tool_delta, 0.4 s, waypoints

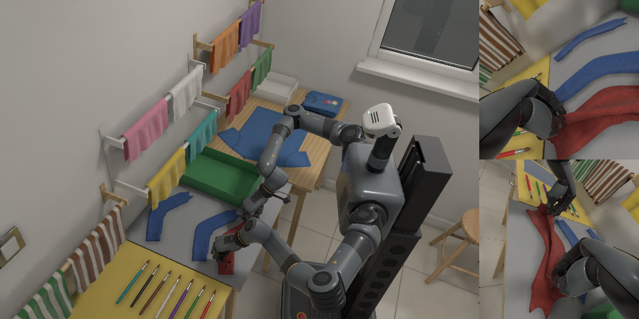R 135 1293 1015, 1 100 0, -90 1 -44, 0, tips 17 44 121, 24 56 125, 6 56 125, -13 48 121. L 27 1290 846, 0 100 0, 100 0 -10, 0, tips 18 -45 120, 25 -60 124, 6 -57 124, -13 -54 121. Base. Camera 1346, 5 68 73, 100 -7 0

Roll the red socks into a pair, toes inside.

R508495518t504526487i498479491m500489495r500500500 L497509520t503478489i498519492m500508496r500500500 B500500500
